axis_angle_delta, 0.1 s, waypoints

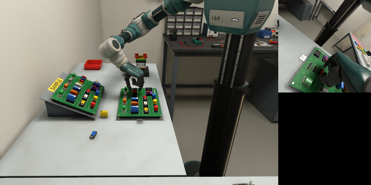R 308 -262 46, 0 1 -100, -76 65 1, 14, tips 15 27 124, 15 67 125, 7 43 70, -10 40 62, -22 40 56. Base. Camera 876 420 456, -59 -68 -44, -76 65 1

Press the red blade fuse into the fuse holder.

position: 0.0 0.0 0.8; rotation: -0.45 -0.27 0.85 0.3; gripper: 1.4; thumb: 0.0 0.0 0.0; index: 0.0 -0.1 0.0; middle: 0.0 0.0 0.2; ring: 0.0 0.0 0.2; little: 0.1 0.0 0.2
base: 0.0 0.0 0.0
